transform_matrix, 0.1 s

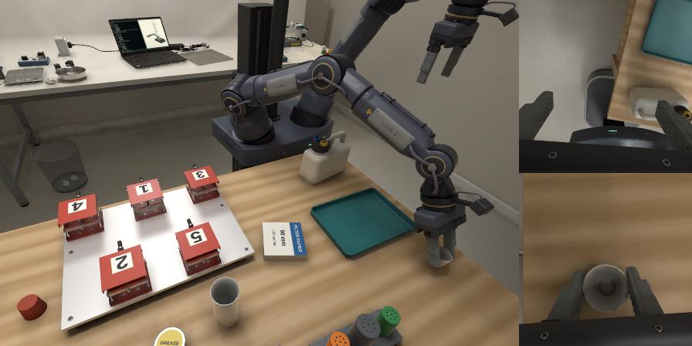R 758 -83 46, 50 -5 -86, -12 -99 -1, 44. L 488 118 348, 0 0 -100, 0 -100 0, 110. Base. Camera 811 -661 556, -63 47 -62, 56 83 6
right matrix: 0.857 -0.118 0.501 0.758 -0.106 -0.993 -0.054 -0.083 0.504 -0.006 -0.864 0.046; gripper: 0.044
left matrix: 1.000 0.000 -0.002 0.488 0.000 -1.000 0.000 0.118 -0.002 0.000 -1.000 0.348; gripper: 0.110
base: 0.000 0.000 0.000

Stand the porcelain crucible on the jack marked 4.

right matrix: 0.858 -0.119 0.500 0.756 -0.106 -0.993 -0.054 -0.084 0.503 -0.006 -0.864 0.090; gripper: 0.040
left matrix: 1.000 0.000 0.000 0.488 0.000 -1.000 0.000 0.118 0.000 0.000 -1.000 0.349
